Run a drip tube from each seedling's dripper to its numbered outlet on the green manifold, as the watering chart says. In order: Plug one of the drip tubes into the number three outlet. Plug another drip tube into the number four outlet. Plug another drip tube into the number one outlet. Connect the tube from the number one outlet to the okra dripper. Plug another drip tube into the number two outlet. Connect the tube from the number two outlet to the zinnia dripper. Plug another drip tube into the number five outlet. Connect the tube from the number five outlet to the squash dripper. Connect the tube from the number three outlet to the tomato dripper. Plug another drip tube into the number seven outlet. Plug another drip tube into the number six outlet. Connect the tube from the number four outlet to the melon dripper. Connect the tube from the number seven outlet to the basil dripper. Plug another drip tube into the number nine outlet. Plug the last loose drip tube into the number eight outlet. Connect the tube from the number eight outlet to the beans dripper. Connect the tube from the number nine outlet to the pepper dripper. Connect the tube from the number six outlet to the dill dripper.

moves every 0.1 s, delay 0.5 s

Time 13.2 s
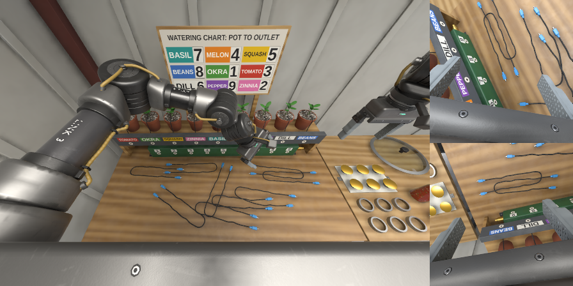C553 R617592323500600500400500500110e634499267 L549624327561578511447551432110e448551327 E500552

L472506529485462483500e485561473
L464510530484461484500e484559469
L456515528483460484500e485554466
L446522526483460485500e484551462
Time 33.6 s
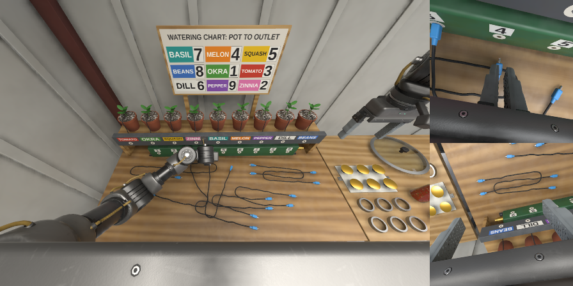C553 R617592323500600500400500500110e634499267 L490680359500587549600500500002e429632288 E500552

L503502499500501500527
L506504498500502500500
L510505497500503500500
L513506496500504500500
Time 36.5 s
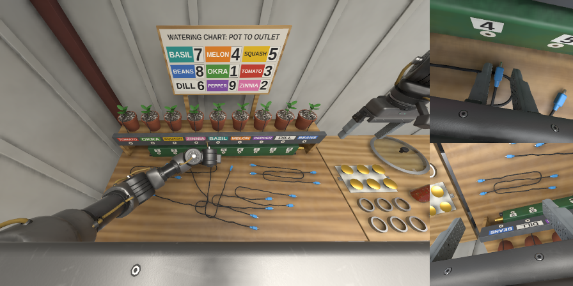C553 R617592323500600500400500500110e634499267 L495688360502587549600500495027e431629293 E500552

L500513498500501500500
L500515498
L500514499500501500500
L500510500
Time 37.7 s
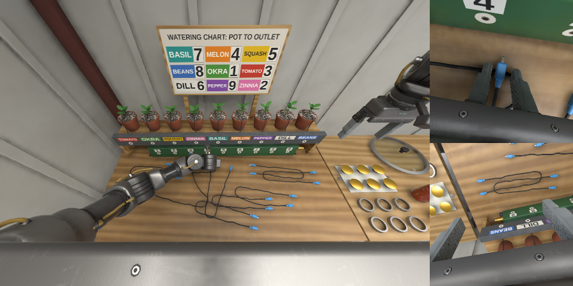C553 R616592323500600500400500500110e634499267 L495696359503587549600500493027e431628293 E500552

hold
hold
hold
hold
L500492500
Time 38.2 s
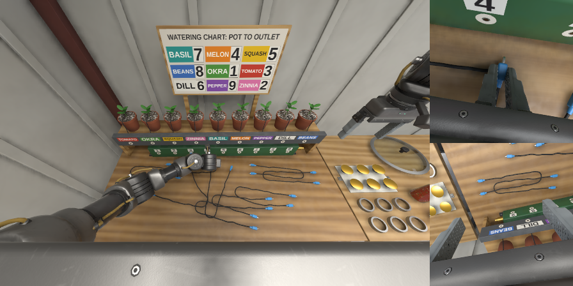C553 R617592323500600500400500500110e634499267 L495696359503587549600500493012e431628293 E500552

L500483500e499503496
L499475500
L498469499501499500500
L491469501504496500500
L484475502507494500500
L484490504507494500500
L488504506505496500500
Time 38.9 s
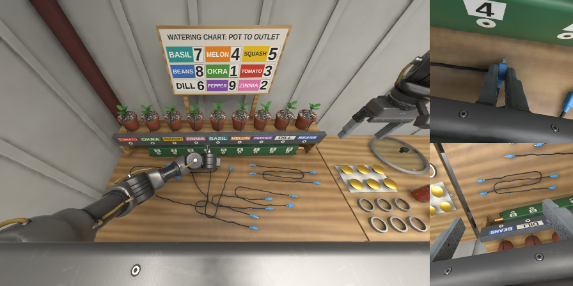C553 R616592323500600500400500500110e634499267 L495693359503587549600500493012e430629292 E500552

L494513509
L498516510501499500500
L500514509
L500510505
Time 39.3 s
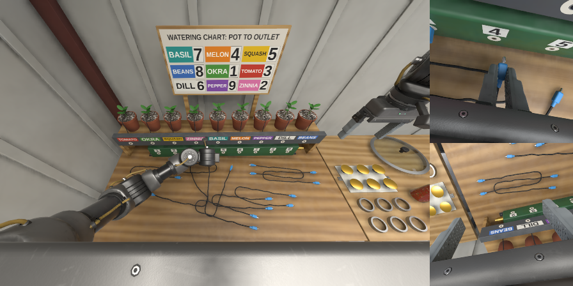C553 R616592323500600500400500500110e634499267 L491681359501585553600500497012e426629291 E500552

L500505503
hold
hold
hold
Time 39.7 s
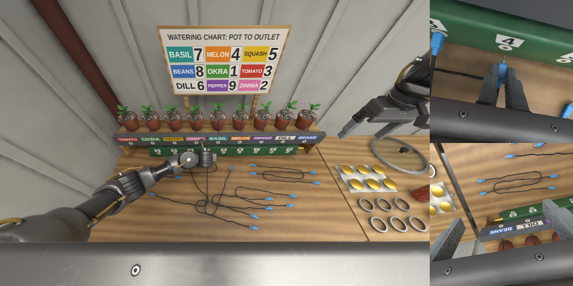C553 R617592323500600500400500500110e634499267 L488685363499582557600500502012e423626294 E500552

L501501501
L502501503
L501501507
L500501511
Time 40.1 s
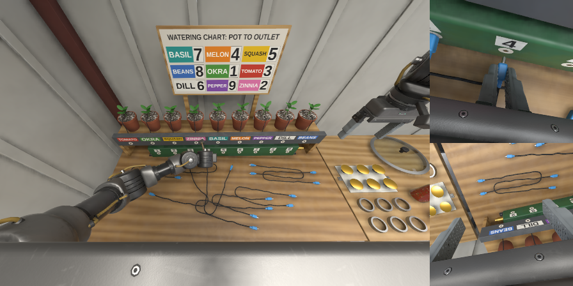C553 R617592323500600500400500500110e634499267 L488687365499582558600500502012e424626295 E500552

L500500513
L500499513500500499500
L500498518
L501498520
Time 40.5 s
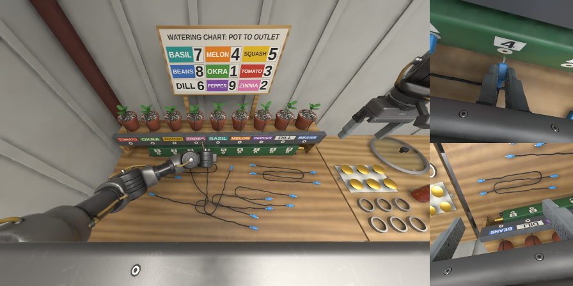C553 R616592323500600500400500500110e634499267 L488688365499582557600500502012e425625296 E500552

L501498521
L501499522
L501499520
hold
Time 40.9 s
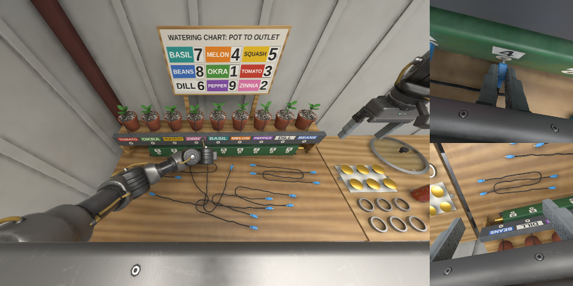C553 R617592323500600500400500500110e634499268 L488688369499583556600501501012e427625298 E500552

hold
L501499514
L501499508
L501499502
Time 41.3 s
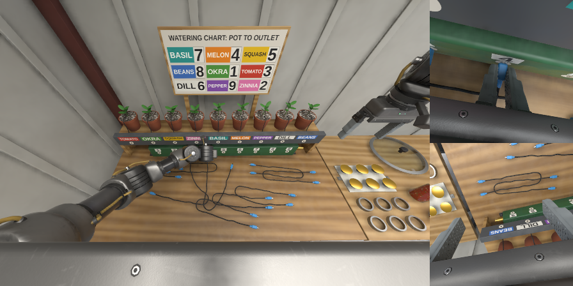C553 R617592324500600501400500500110e634499269 L488688372498584554600501501012e429624300 E500552

L501499497
L501499497
hold
hold
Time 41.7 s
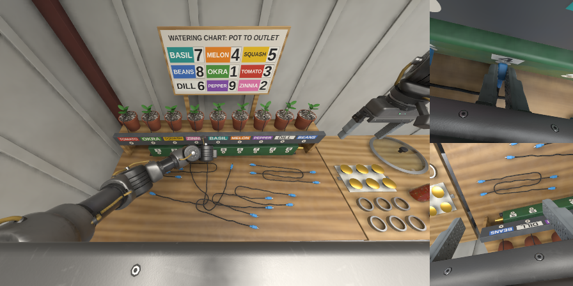C553 R617592324500600501400500500110e634499269 L488688371498584554600501501012e429624300 E500552

L500499499500500500500 B500500500
hold
hold
hold
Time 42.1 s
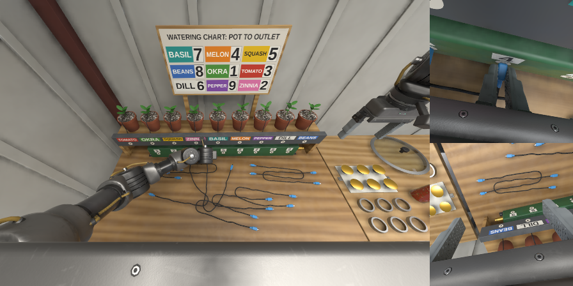C553 R617592323500600500400500500110e634499266 L488688368499583556600500502012e426624296 E500552

L500500500500500500500
hold
hold
hold
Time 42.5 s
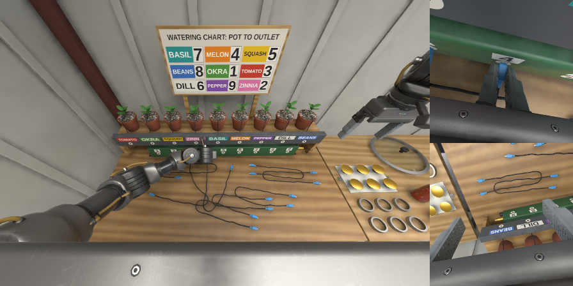C553 R616592323500600500400500500110e634499267 L488688369499583556600500502012e426624297 E500552

L500500499500500500515
hold
hold
hold
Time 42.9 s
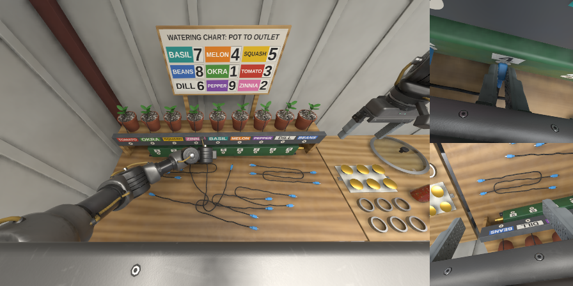C553 R617592323500600500400500500110e634499267 L488688369499583556600500502012e427624297 E500552

hold
hold
L500498499501500500500
L500493493502500500500
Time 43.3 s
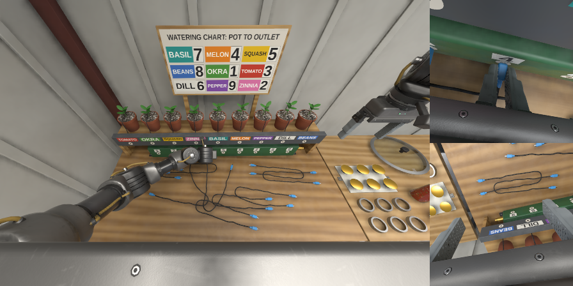C553 R617592323500600500400500500110e634499267 L488688369499583556600500502012e427624297 E500552

L500488486
L499483479500502500500
L497480475500505500500
L491483474500512500500
L484489473499519500500
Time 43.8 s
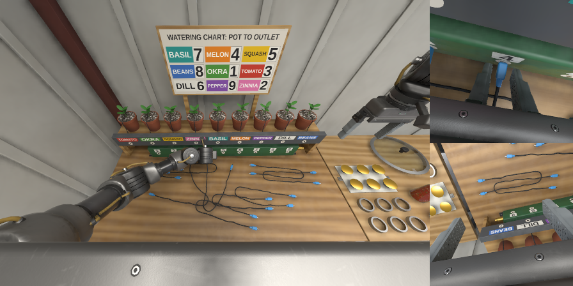C553 R616592323500600500400500500110e634499267 L488688369499583556600500502027e426624297 E500552

L476496473498528500500
L471500471497535501500e448493482
L467502468497539501500e444485485
L466503465497541501500
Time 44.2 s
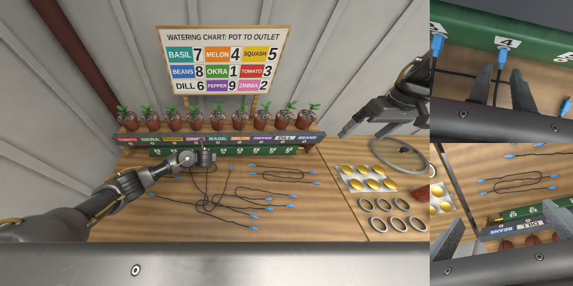C553 R616592323500600500400500500110e634499267 L488681361501582557600500498027e421627293 E500552

L465503464497542502500
L465502464498542502500
L464501465498541502500
L464502465498540502500
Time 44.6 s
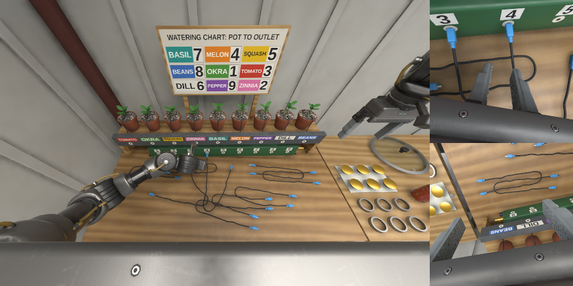C553 R616592323500600500400500500110e634499267 L479678349521583551592500461027e403627285 E500552

L467502469498536502500
L473502476499529501500
L481504489499521501500
L488507503499513501500
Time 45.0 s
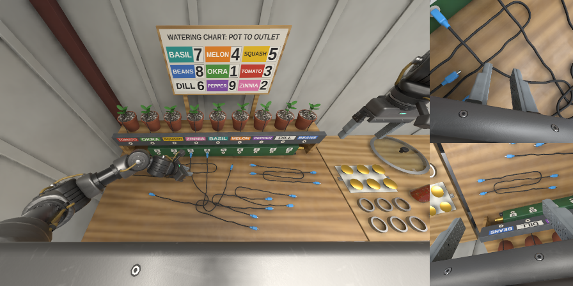C553 R617592323500600500400500500110e634499267 L466679336541585532560501420027e381617281 E500552

L494510516499507501500
L498513524
L500514527500500500500
L499513526
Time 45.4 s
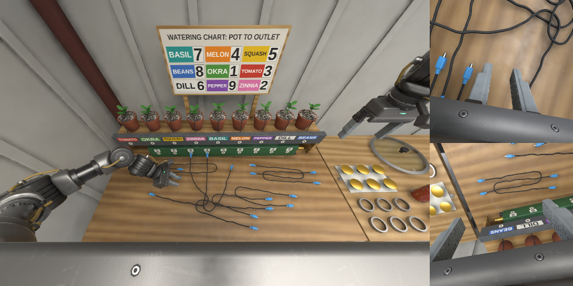C553 R617592323500600500400500500110e634499267 L451680321549587503505501400027e371608280 E500552

L499509520
L500506513
L500503506
hold
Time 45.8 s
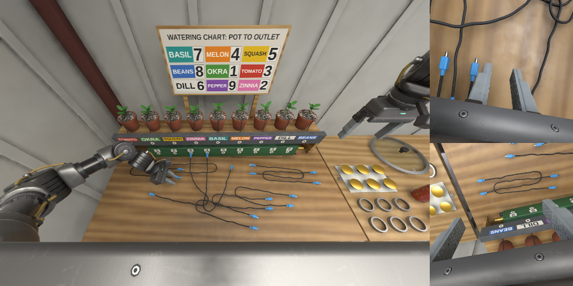C553 R617592323500600500400500500110e634499267 L448683325548587496492500400027e375607285 E500552

hold
L500504500
L500510500
L500515500500501500500
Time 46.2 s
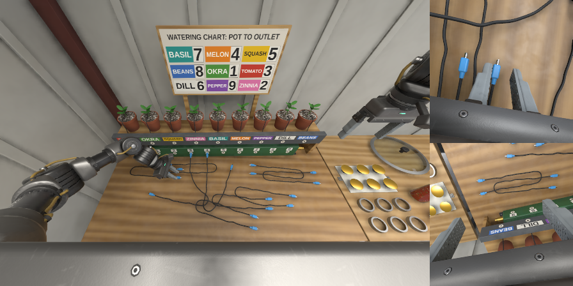C553 R617592323500600500400500500110e634499267 L447688335549587496493500400027e381608290 E500552

L500517500
L500516500
L500512500500500500473
L500506500
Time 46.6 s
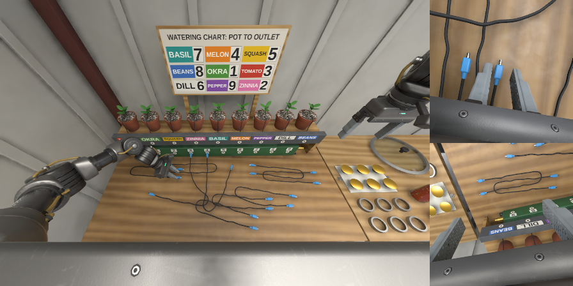C553 R617592323500600500400500500110e634499267 L447690335548587496493500400027e381608291 E500552

L500502499
hold
hold
hold
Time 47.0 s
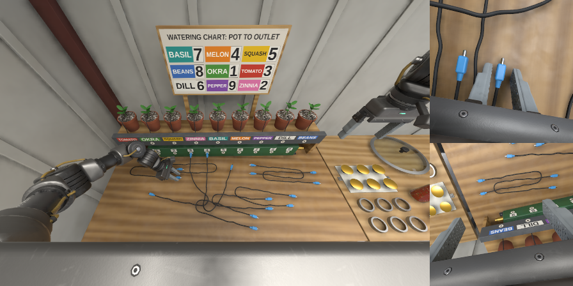C553 R617592323500600500400500500110e634499267 L447696335548587496492500400027e384610291 E500552

L500499500
L500492500
L500483500
L500473500
L499467501500499500500
L496467503500495500500
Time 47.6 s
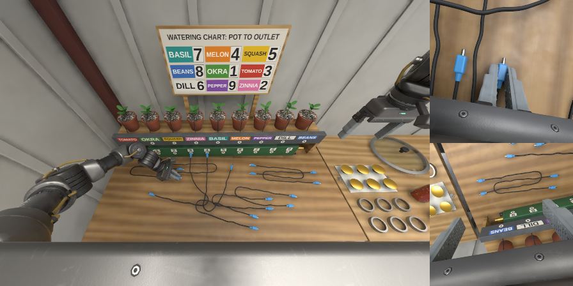C553 R617592323500600500400500500110e634499267 L447697335548587496492500400012e385611291 E500552

L493473505500489500500
L488484509500481499500
L483494513500474499500
L478499516500467500500
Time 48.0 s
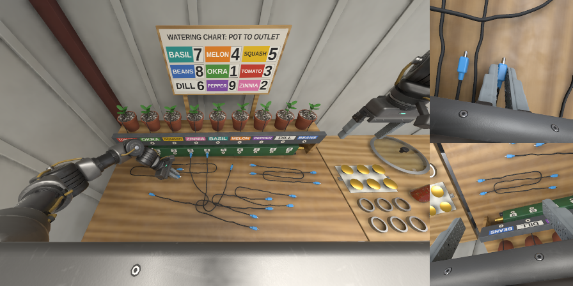C553 R617592323500600500400500500110e634499267 L447691335548587496492500400012e382608291 E500552

L474500518500462500500
L472500519501459500500e489508475
L472500519501459500500
L471500518500459500500
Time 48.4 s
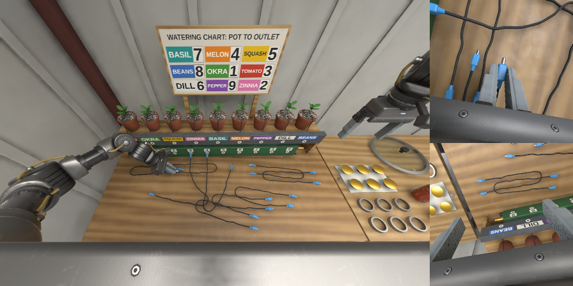C553 R616592323500600500400500500110e634499267 L444680338548588504509500400012e375604288 E500552

L470500518500460500500
L472500517500461501500
L474500515500464501500
L478500512500470501500
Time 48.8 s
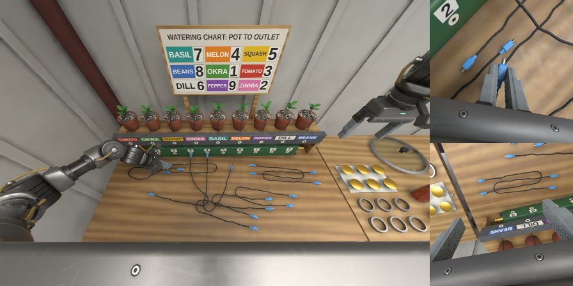C553 R617592323500600500400500500110e634499267 L434679345540587528559500419012e369607278 E500552

L483501509500478500500
L491505508500487500500
L495510509500493501500
L498513511
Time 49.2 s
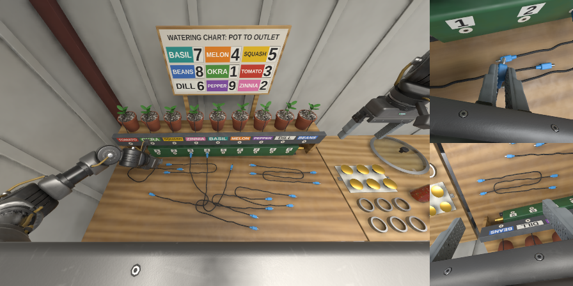C553 R617592323500600500400500500110e634499267 L421680353517588545594499466012e369609273 E500552

L500515512
L500513510
L500510508
L500505504
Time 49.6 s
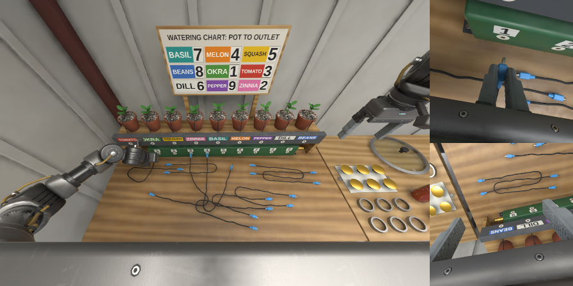C553 R616592323500600500400500500110e634499267 L414680357501588548600499498012e372612275 E500552

hold
hold
L500500499
hold
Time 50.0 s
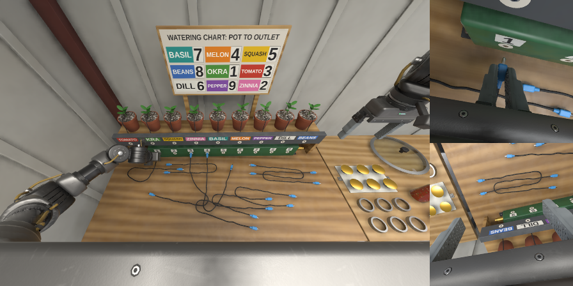C553 R617592323500600500400500500110e634499267 L413686362499588548600500502012e375614277 E500552

L500500502
L500501504
L501501508
L500500511
L500499513
